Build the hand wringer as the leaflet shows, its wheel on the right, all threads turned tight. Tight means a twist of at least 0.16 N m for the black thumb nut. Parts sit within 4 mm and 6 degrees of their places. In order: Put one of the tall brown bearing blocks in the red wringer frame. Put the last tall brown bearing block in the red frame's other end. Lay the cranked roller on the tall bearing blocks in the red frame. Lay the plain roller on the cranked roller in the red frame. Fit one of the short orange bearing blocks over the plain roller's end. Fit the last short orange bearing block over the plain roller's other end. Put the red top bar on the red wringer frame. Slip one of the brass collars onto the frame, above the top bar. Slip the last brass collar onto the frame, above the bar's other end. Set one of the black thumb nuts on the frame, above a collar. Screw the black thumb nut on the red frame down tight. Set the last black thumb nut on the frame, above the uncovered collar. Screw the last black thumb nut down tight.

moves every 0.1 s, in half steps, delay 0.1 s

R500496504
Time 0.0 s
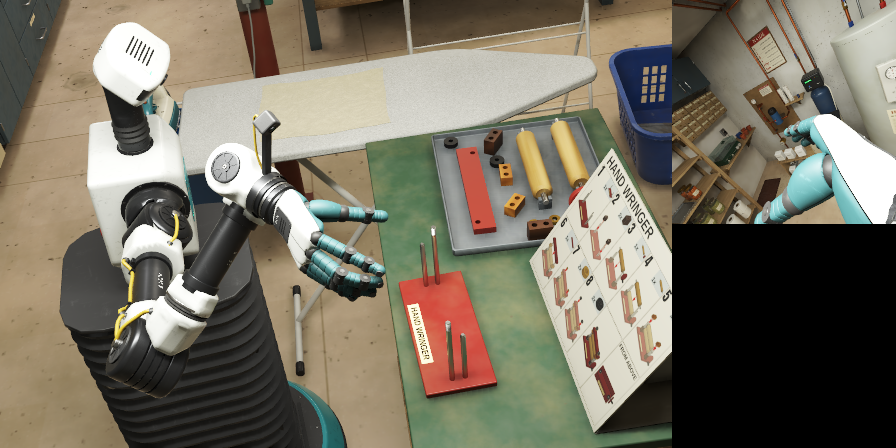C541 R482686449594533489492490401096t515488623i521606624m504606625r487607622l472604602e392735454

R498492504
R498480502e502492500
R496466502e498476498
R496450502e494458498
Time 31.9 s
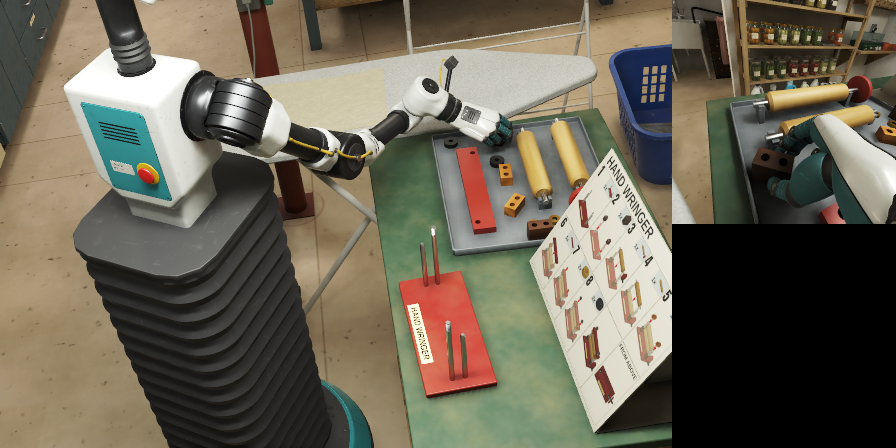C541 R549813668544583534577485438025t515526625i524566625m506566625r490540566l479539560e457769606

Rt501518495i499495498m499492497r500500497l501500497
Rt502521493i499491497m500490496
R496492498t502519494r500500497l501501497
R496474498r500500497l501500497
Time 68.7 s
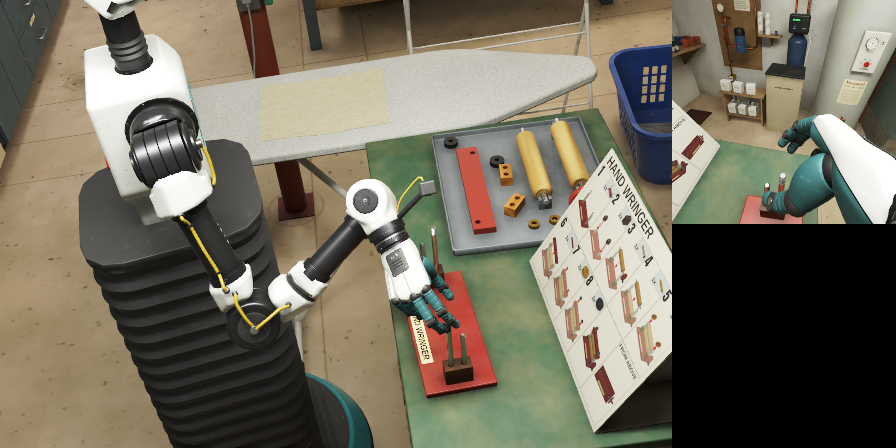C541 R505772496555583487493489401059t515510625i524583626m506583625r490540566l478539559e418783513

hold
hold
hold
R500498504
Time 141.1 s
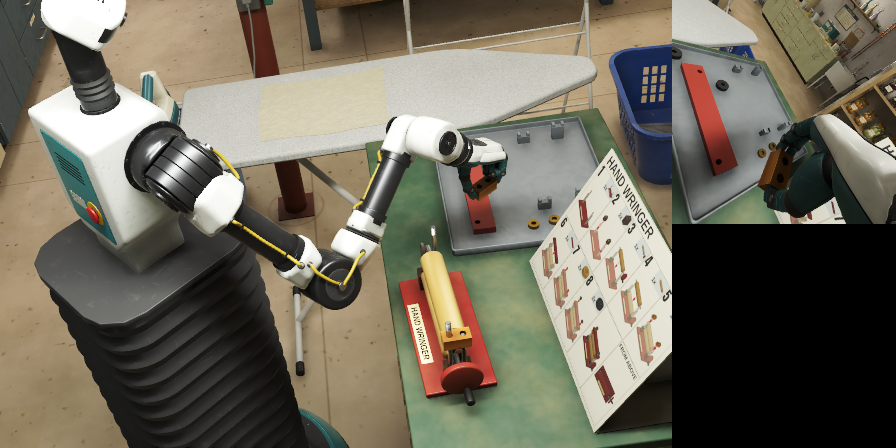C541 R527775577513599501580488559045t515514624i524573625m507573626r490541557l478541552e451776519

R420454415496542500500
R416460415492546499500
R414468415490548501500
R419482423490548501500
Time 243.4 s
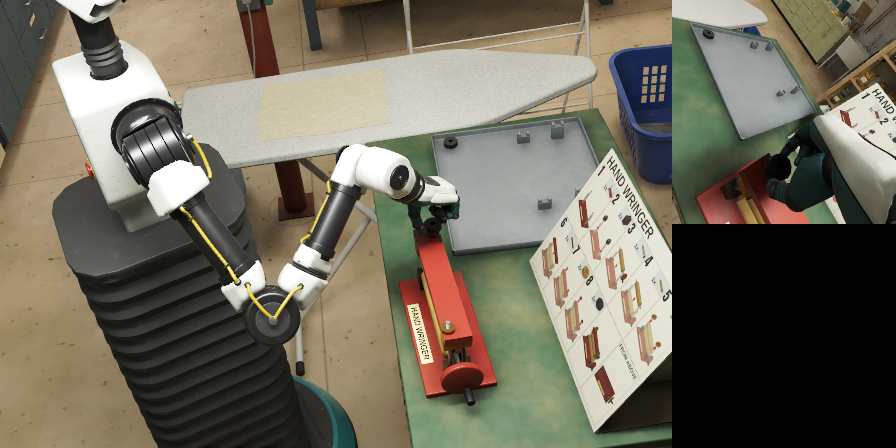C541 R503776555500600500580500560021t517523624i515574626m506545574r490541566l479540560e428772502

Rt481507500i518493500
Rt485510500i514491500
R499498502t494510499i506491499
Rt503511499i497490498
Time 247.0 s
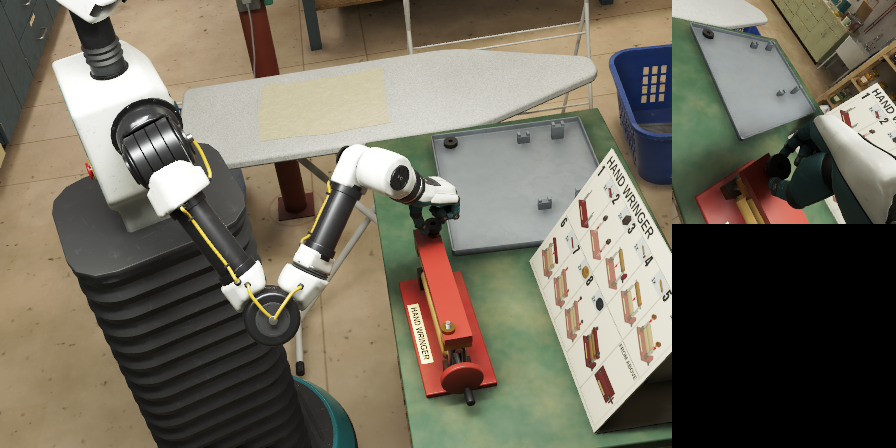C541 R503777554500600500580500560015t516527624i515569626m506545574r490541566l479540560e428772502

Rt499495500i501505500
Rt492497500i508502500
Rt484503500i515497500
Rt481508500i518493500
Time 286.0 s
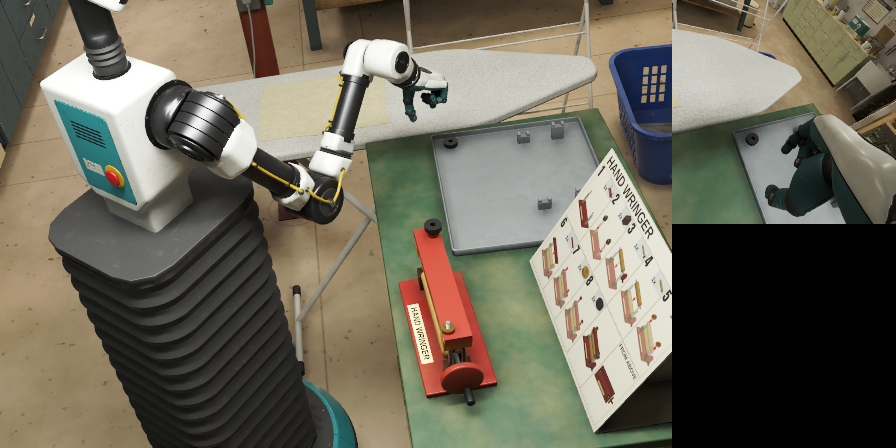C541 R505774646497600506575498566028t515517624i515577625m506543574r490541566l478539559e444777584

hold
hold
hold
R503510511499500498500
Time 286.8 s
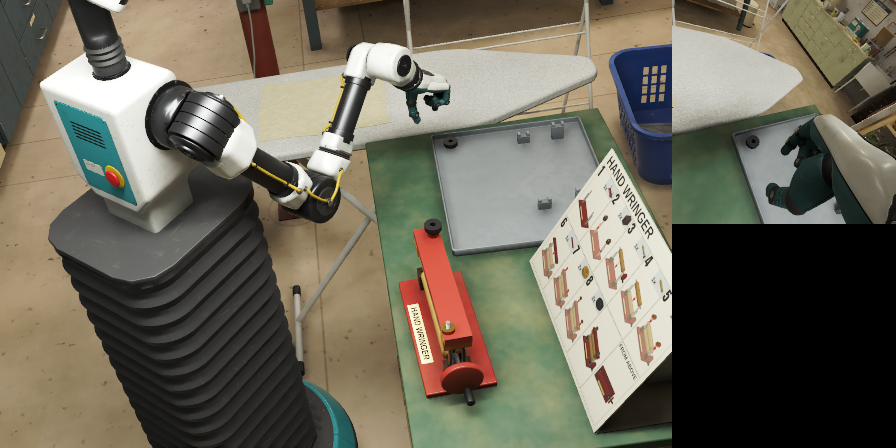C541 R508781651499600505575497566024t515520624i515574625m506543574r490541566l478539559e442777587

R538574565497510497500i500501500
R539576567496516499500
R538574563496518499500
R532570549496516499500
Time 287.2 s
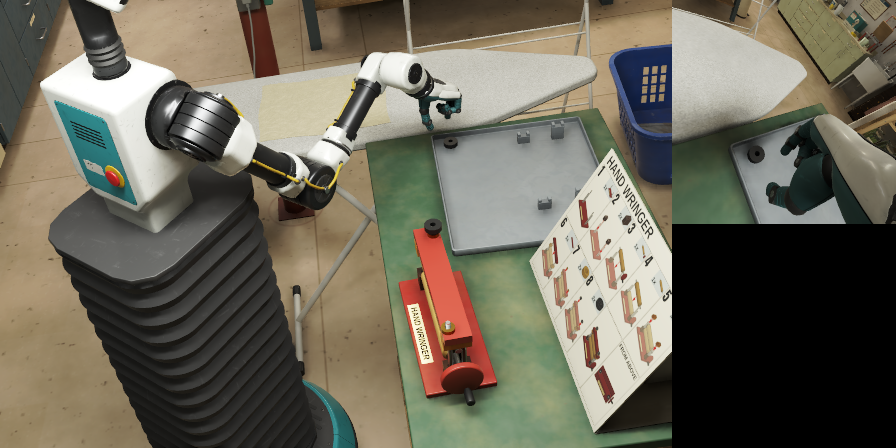C541 R516797663500600502580499561024t515519624i515574625m506543574r490541566l479539559e442772596

R521562535498512499500
R509550519
R504534507
R500518500
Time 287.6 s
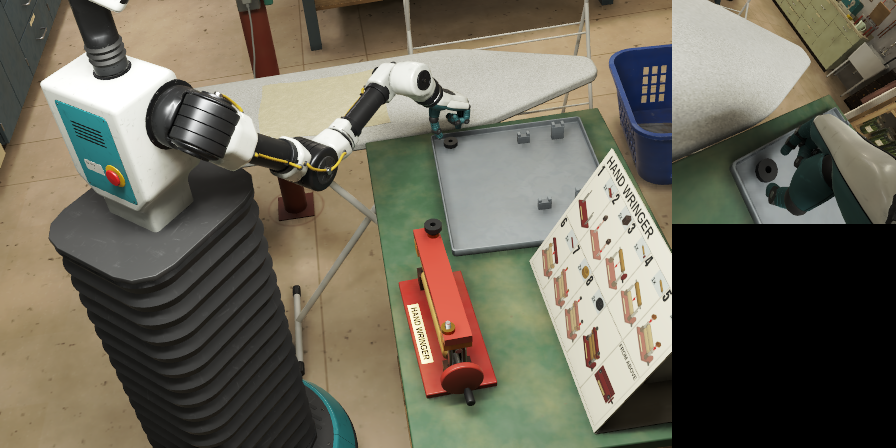C541 R520808669500600500583500555025t515519624i515574625m506543574r490541566l479539559e443768600

hold
hold
hold
R498500499
R498504499498500499500
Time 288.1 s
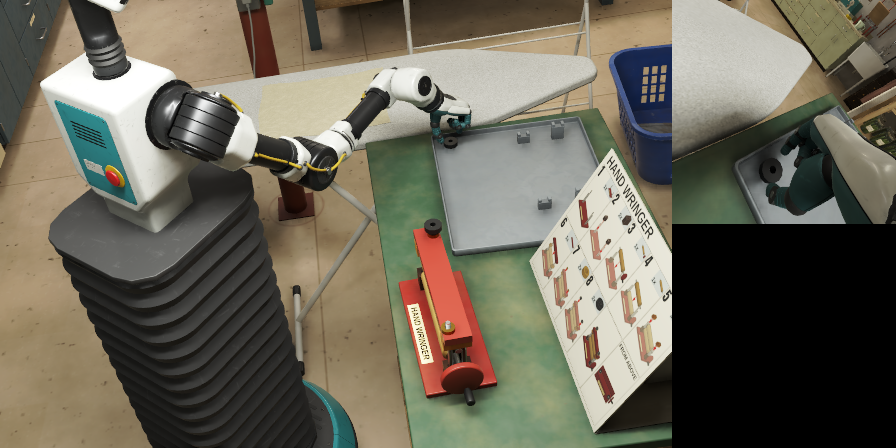C541 R521811670500600500583499555025t515519624i515574625m506543574r490541566l479539559e443768600

R498506499
R498506501
R496506499
R496506499
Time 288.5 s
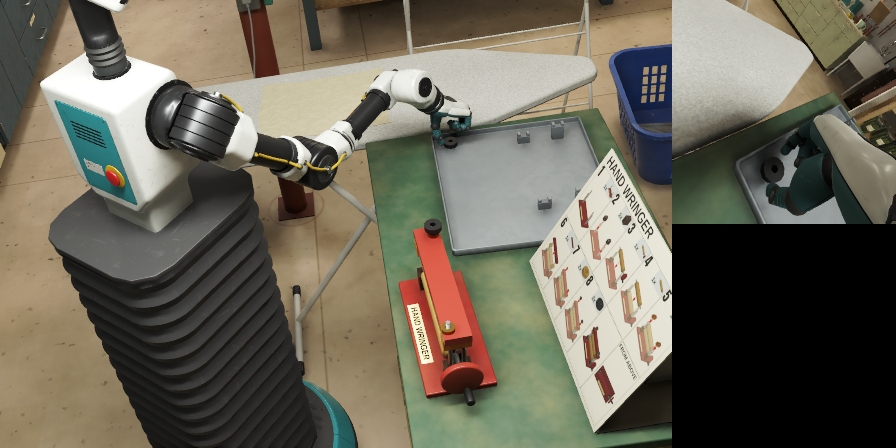C541 R521813670500600499583500555025t515519624i515574625m506543574r490541566l479539559e443768600

R496508499
R498508499
R498508499
R498506499
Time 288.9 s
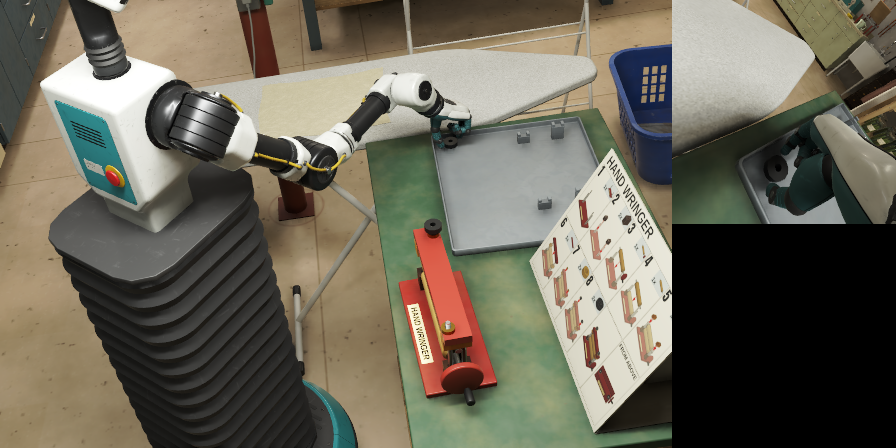C541 R521815670500600500583500555025t515519624i515574625m506543574r490541566l479539559e443768600

R498504499
hold
hold
hold
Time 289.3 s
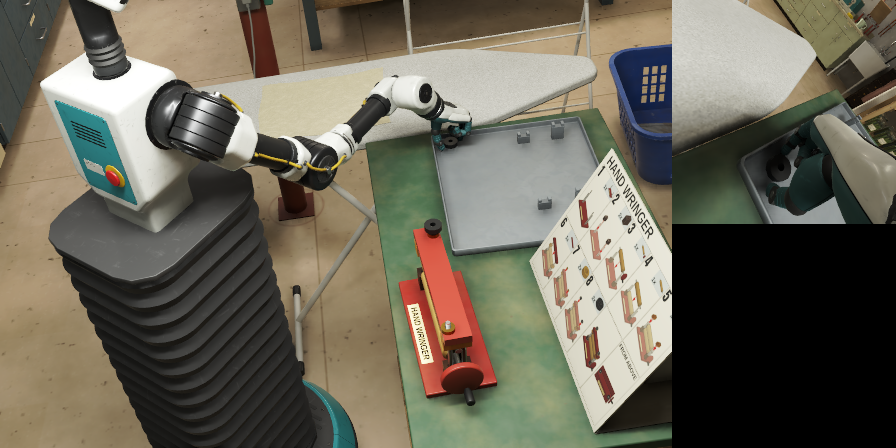C541 R521816670500600500583500555025t515519624i515574625m506543574r490541566l479539559e443768600

Rt500505500i500496500
hold
hold
Rt500503500i499496500
Rt500503500
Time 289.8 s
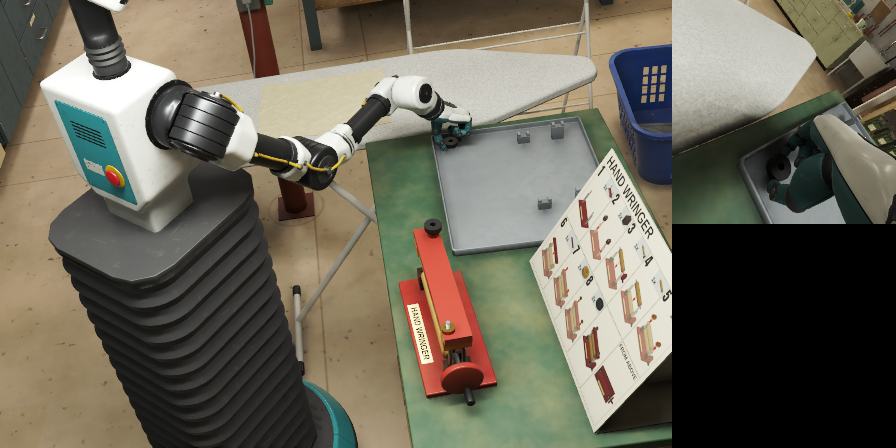C541 R521816670500600500583500555019t515523624i516571625m506543574r490541566l479539559e443768600

Rt500500501i500499500
Rt500502499i501497499
Rt500503499i501496499m500500498r500500497l500500498
R496486499t500504499m501500497
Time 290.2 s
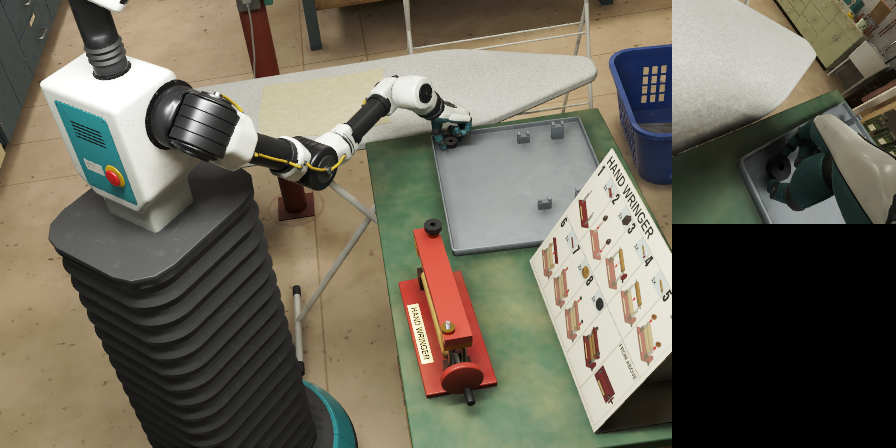C541 R521816670500600500583500555018t515524625i515571625m506543574r490541566l479539559e443768600

R496464499l500500497
R497436495m500500497r500500497
R499414483499498502500l500501498
R500400465498496501500m500501498r500501498
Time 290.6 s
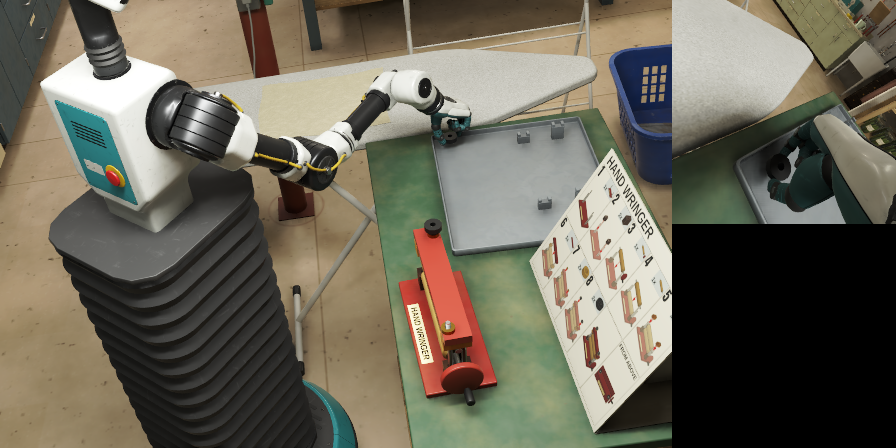C541 R521811669500600500583500555017t515524624i516570625m507543570r490540562l479539556e443768600

R499394444498494501500
R499398429497492503500t501505499i500495499m500501498l500500499
R500400419497492503500t501506499i500494499r499501498l500500498
R500406419497492503500t501507499i501493499m500500498
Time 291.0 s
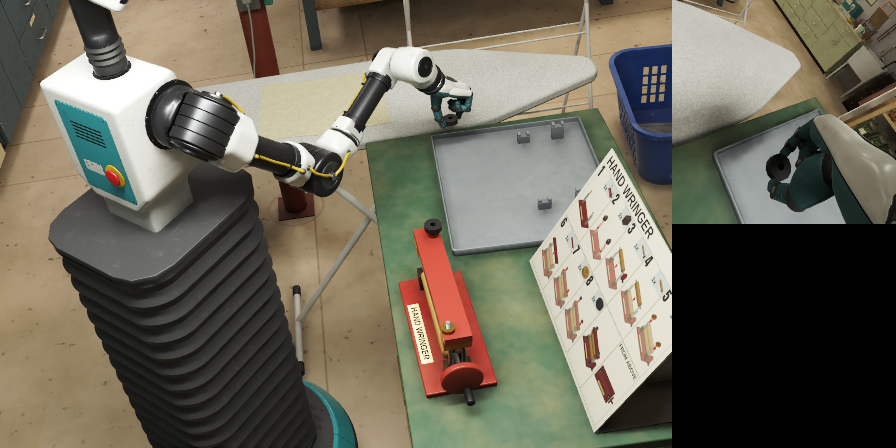C541 R521791660500600498581501558018t515524624i515570625m507544568r490541561l479540555e446770595

R500414421497490503500t501508499i501493499m500500497r500501497l500501498
R501426430497492503500l500501498
R500440440495494503500i501492499m500500497r500501498
R499460460497496503500t500508498m500501498
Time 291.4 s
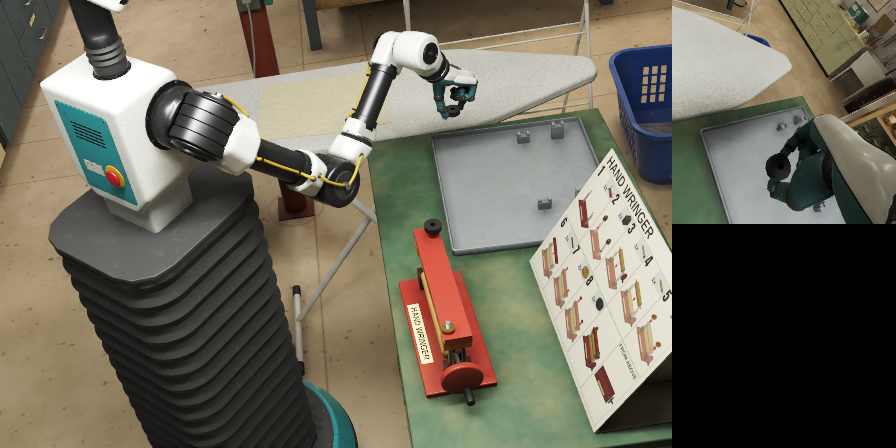C541 R521775644498600497578503563017t515525624i515570625m506544565r490542558l478541552e454770586

R497478481t500505499i500494499m500501499
Rt500503499i500496499m500500502r500499501l501500501
Rm500499503r500499502l501499502
Rm500499503
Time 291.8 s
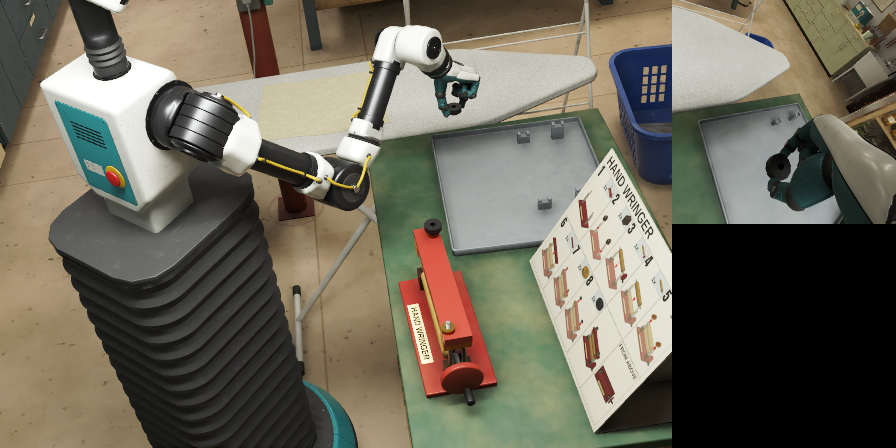C541 R522770639497600496577505564017t515525624i515569625m506545564r490543557l478541552e458768582

Rm500500503r500499502l500499502
B500500495
B500500485
B500500473
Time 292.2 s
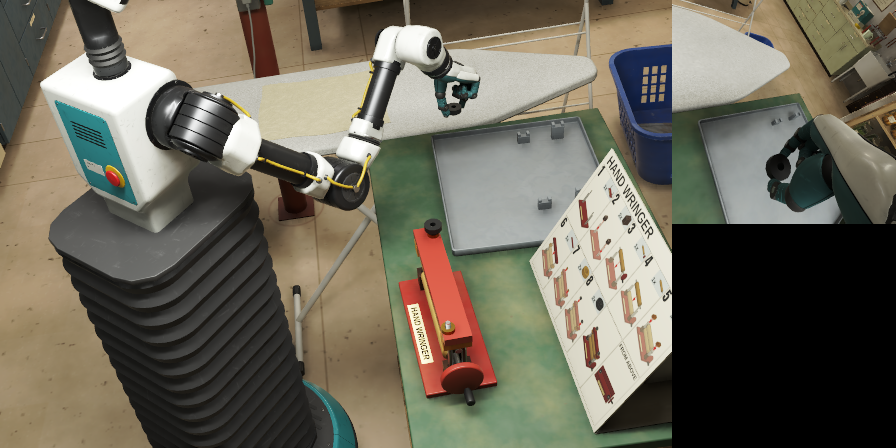C541 R522770638497600495577505564017t515524624i515569625m506544567r490541560l478540554e458768582

B500500462
B500500453
B499500444
B499500436
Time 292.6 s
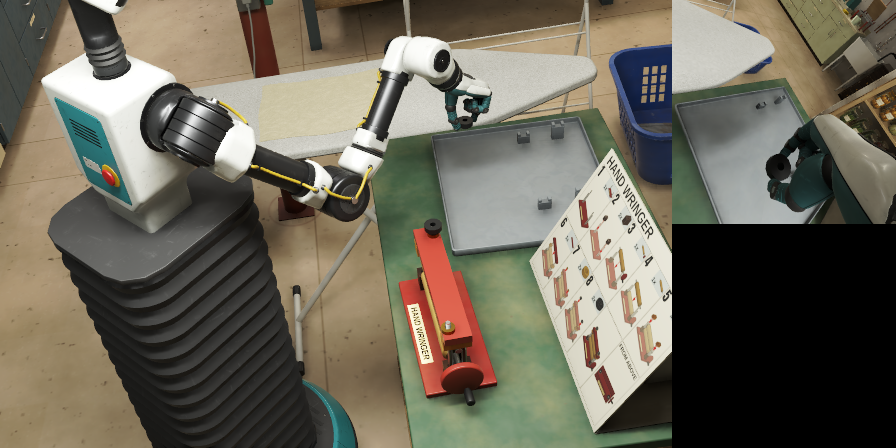C541 R528770619496600496584505554017t515524624i515569625m506544568r490541560l478540554e457768569

R496494499 B499500429
B500500424
B500500420
B499501418
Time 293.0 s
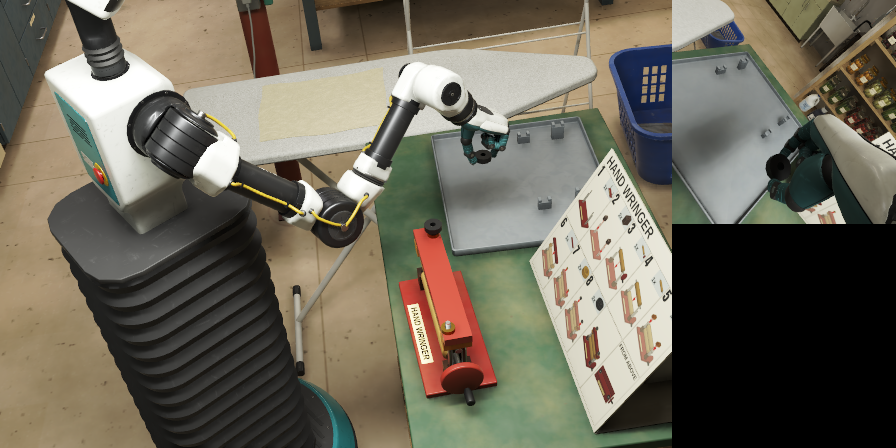C541 R532770590496600497592505538017t515524624i515569625m506544568r490541560l478540554e455768555

B499501418
B499500419
B500500421
B500500424
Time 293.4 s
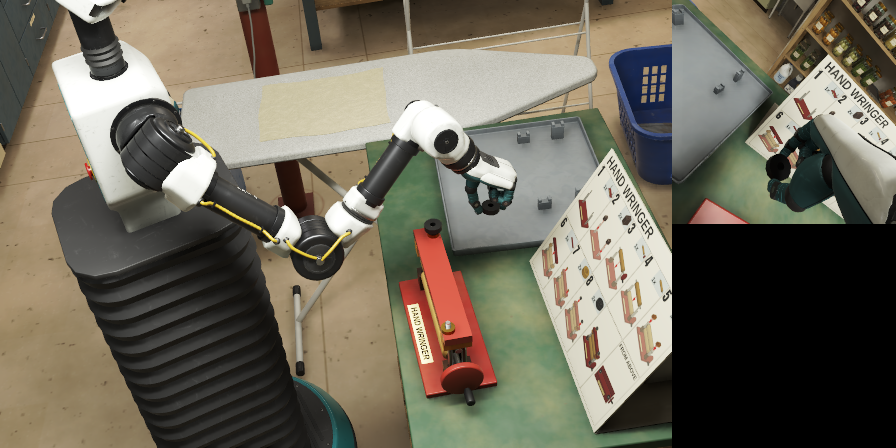C541 R528770546495600498599505512017t515524624i515569625m506544568r490541560l478540554e443768531

B500500431
B499500438
B499500447
B500500456
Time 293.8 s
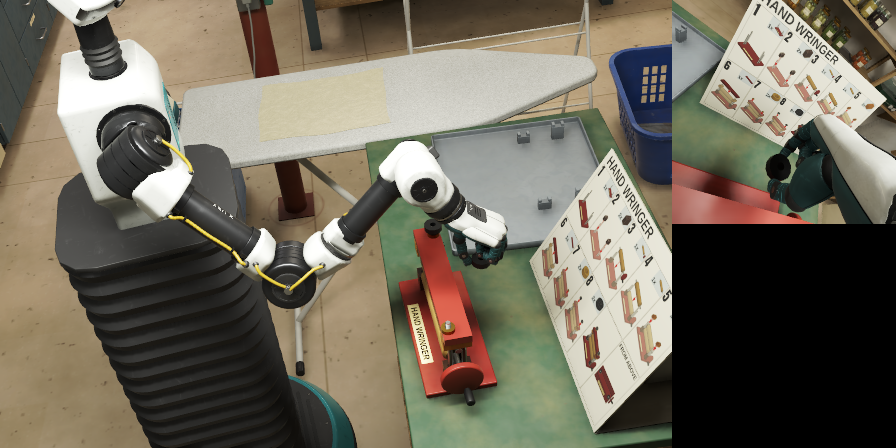C541 R519770516494600499600505492017t515524624i515569625m506544568r490541560l478540554e433768518

B500500466
R499498503 B500500477
B500500488
hold
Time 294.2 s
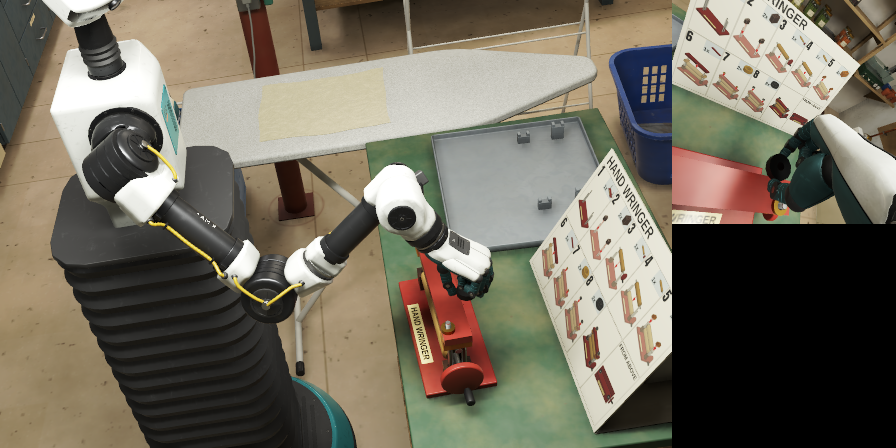C541 R512770503495600500598505483017t515524624i515569625m506544568r490541560l478540554e428768514

hold
hold
hold
R496494501
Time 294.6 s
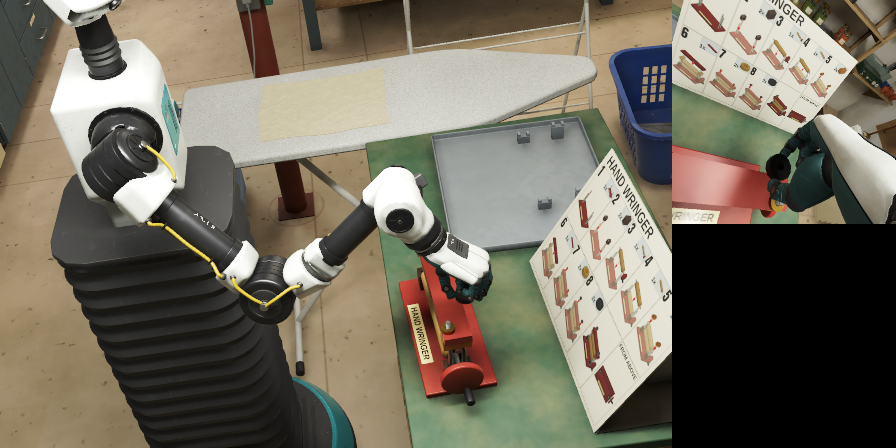C541 R512770502494600500598505483017t515524624i515569625m506544568r490541560l478540554e428768514

R486488493499500496500
R475480481500498493500
R464472471502496492500
R459470467501496494500
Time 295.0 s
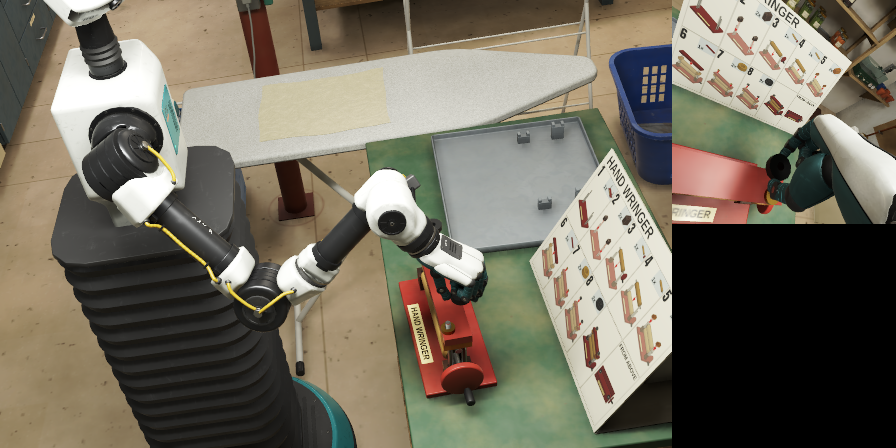C541 R510768500497600499599502484017t515524624i515569625m506544568r490541560l478540554e426769510

R465482473
R476496482501498497500
R488500493
hold
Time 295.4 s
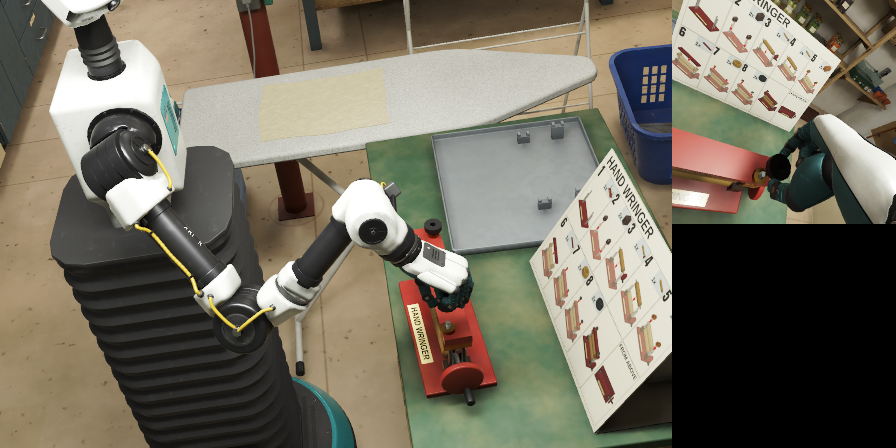C541 R504766494500600500599500486017t515524624i515569625m506544568r490541560l478540554e418768497

hold
hold
hold
R498500501
R498504501
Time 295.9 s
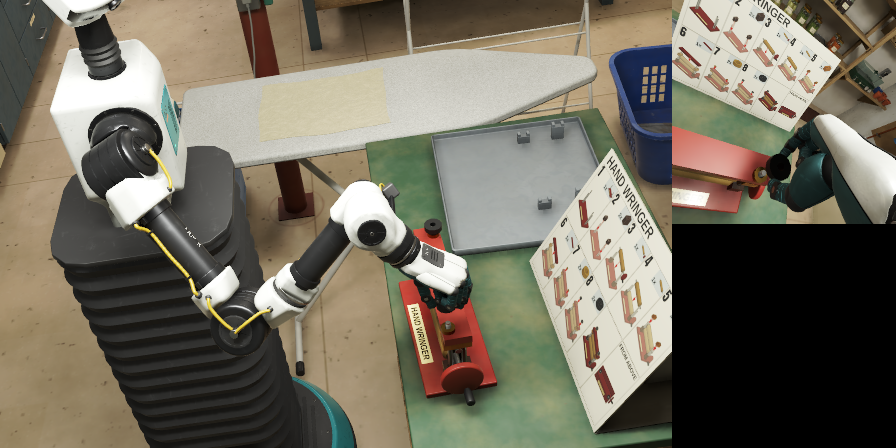C541 R504766494500600500599500486017t515524624i515569625m506544568r490541560l478540554e418768497

R497508502
R498508504
R499508503
R498508501
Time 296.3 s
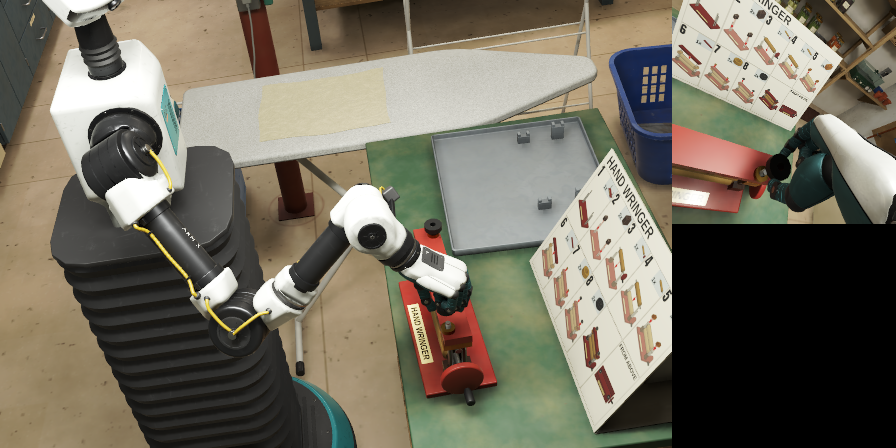C541 R504768494500600500599500486017t515524624i515569625m506544568r490541560l478540554e417769497

R498508501
R498508501
R499508503
R498508504
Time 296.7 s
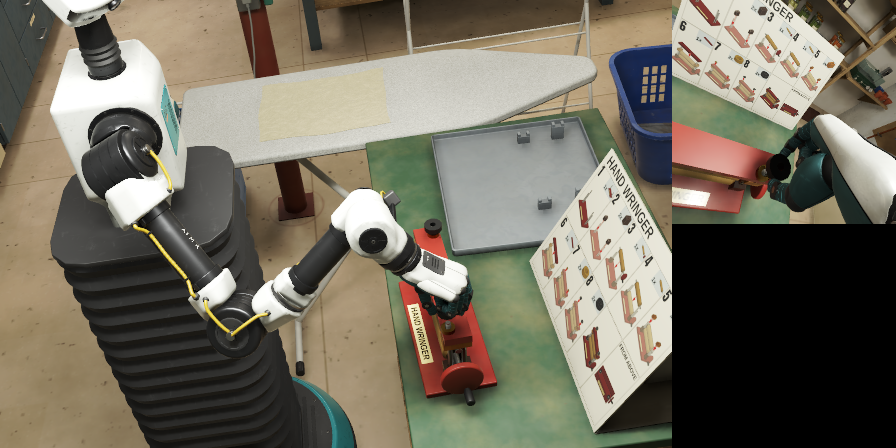C541 R504771494500600500599500486017t515524624i515569625m506544568r490541560l478540554e416770497

R497508502
R498508501
R498508501
R499508503
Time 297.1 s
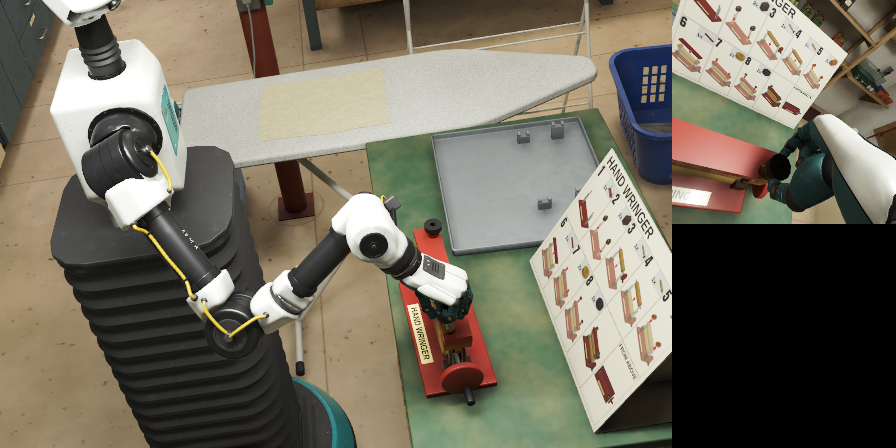C541 R504773494500600500599500486017t515524624i515569625m506544568r490541560l478540554e415771498

R498508504
R498508504
R498508501
R498508501
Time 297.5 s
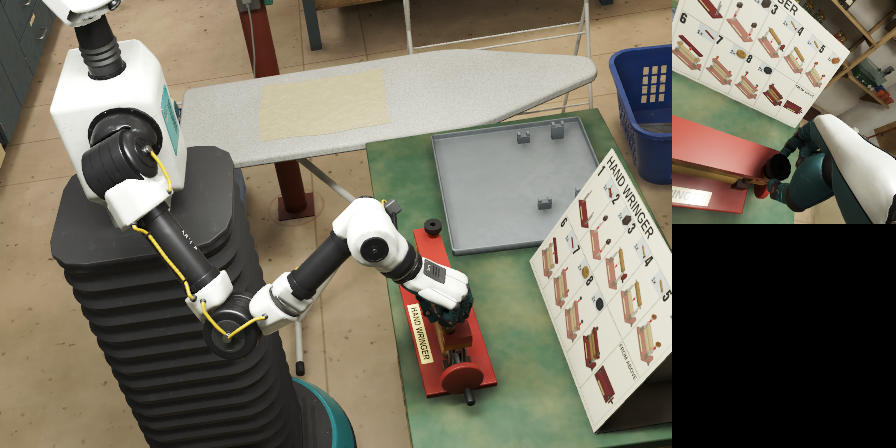C541 R504775494500600500599500486017t515524624i515569625m506544568r490541560l478540554e413772498

R498506501
hold
R497496502t499504499
hold
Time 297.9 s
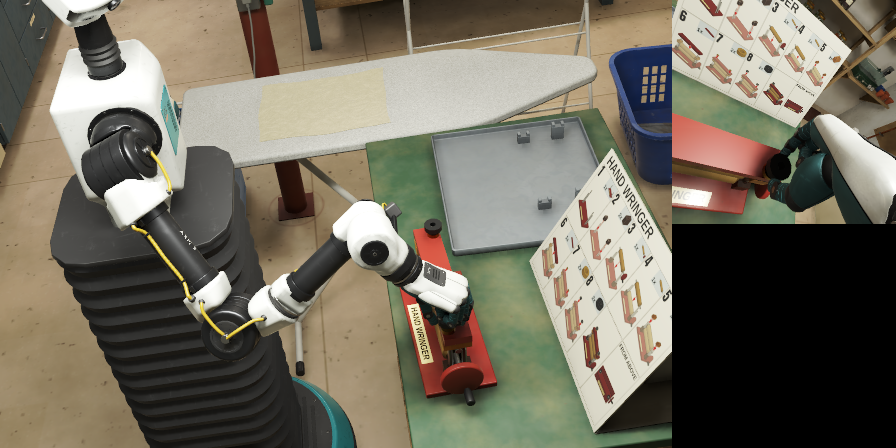C541 R504776494501600500599499486017t515525624i515570625m506544568r490541560l478540554e413772498

R499496503
hold
hold
hold
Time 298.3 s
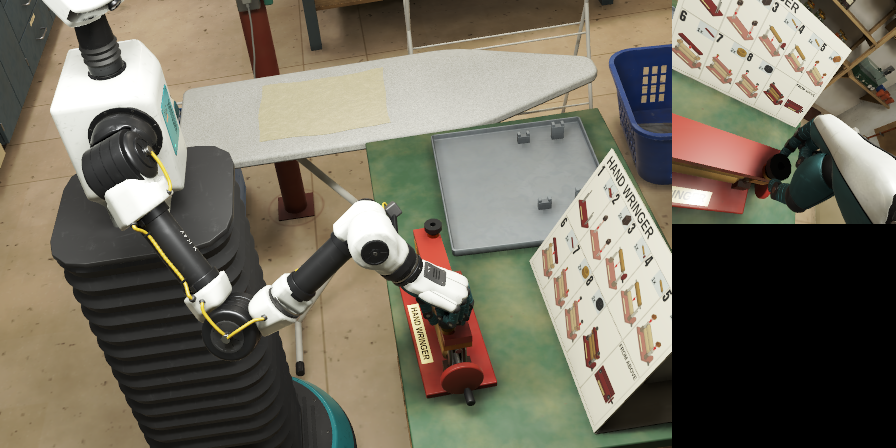C541 R504776494500600500599500486017t514525624i515570625m506544568r490541560l478540554e413772498

Rm500500501r500500501l500500501
Rt500496500i500504500m500500502r500500502l500500502
Rt498495500i502505500m500500503r500500503
Rt491497500i508503500m500500503l500500502
Rt485503500i515497500m500500503r500500502l501500502
Rt483508500i517492500r500500502
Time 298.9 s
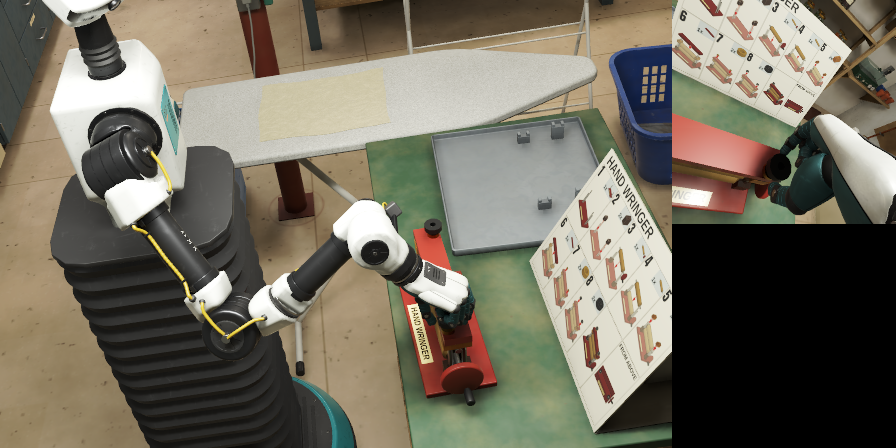C541 R504776494500600500599500486023t509521624i520574625m506544571r490541563l478540557e413772498

Rt488510500i511491500m500501502l500500502
Rt497510500i503491499r500500502
Rt505511500i496490499
Rt508511500i493489498m500500501
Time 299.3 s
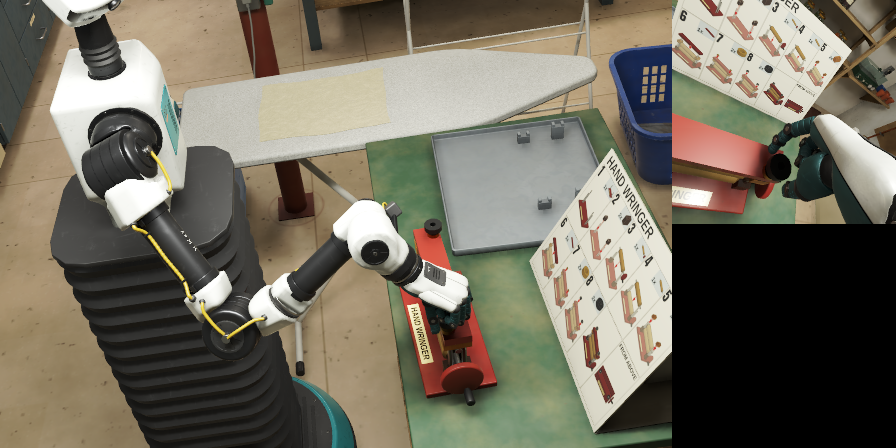C541 R504776494500600500599500486010t495530624i534564625m506545573r490541565l478540559e413772498

Rt508505500i494492498
Rt508504500i494494498m500500501l501500501
R496496501498500501500t510503499i494494497r500500501
Rt511503499i493495498
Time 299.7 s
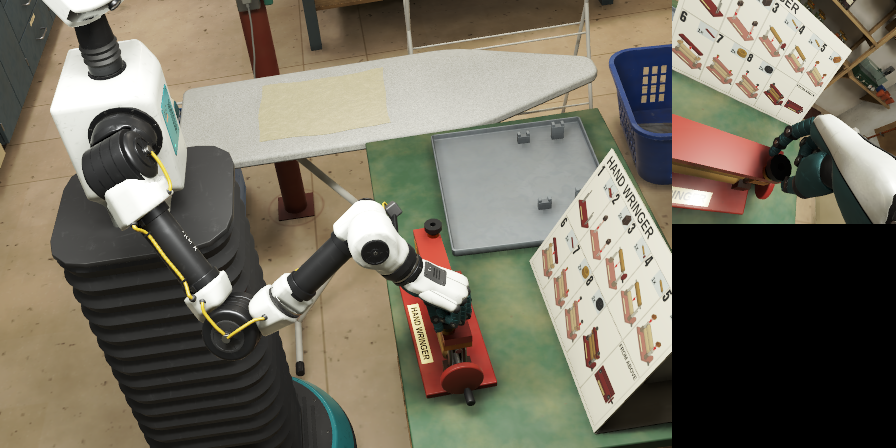C541 R504776494500600500599500486007t499533624i530563626m506545574r490541566l478540560e413772498

R497496502t511503498i491494497
Rt512504498i491494497m500500501
Rt511506498i491493498
Rt510507498i493492498
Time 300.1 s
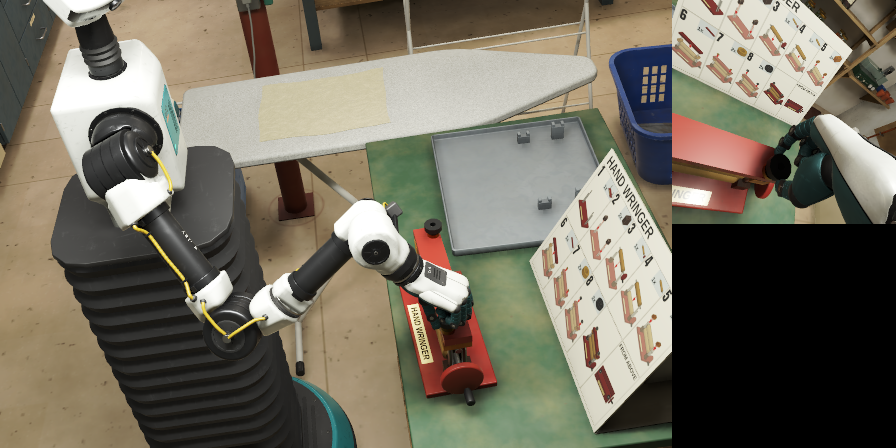C541 R504776494500600500599500486014t508528624i521568625m506545575r490541566l479540560e413772498

Rt509508497
Rt504497500i498501500
Rt502494500i499505500
Rt500494500
